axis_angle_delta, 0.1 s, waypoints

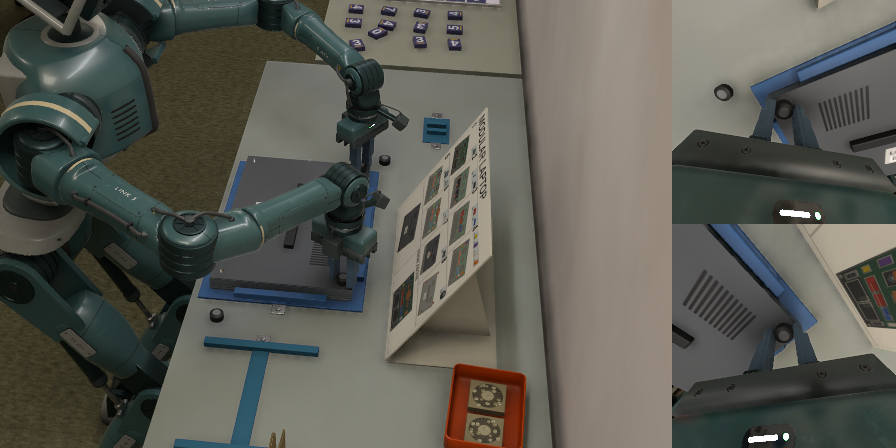R 535 -166 46, 0 0 -100, 88 -48 0, 26. L 532 178 47, 1 0 -100, -58 -81 0, 24. Base. Camera 658 -1420 1220, -8 76 -64, 99 12 2

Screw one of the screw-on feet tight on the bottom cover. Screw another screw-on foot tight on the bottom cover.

right position: 0.0 0.0 0.1; rotation: -0.04 -0.01 1.00 6.1; gripper: 3.6
left position: -0.1 0.0 0.1; rotation: 0.03 0.05 1.00 6.7; gripper: 3.8
base: 0.0 0.0 0.0
